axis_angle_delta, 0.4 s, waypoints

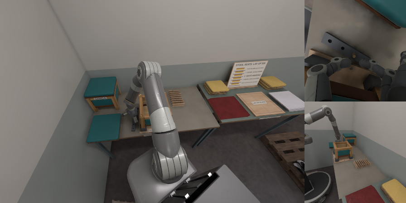R 591 -24 59, 6 0 -100, 100 -2 6, 20, tips 0 -23 158, 30 124 157, 0 21 160, -30 125 157. Base. Head -32 49. Camera 6 116 969, 56 -34 -75, -52 -85 0

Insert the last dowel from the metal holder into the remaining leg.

position: 0.0 0.0 -3.9; gripper: 2.1; thumb: 0.0 0.0 0.0; index: 0.0 0.0 0.0; middle: 0.0 0.0 0.0; ring: 0.0 -0.1 0.0
base: 0.0 0.0 0.0
head: 0.2 0.0
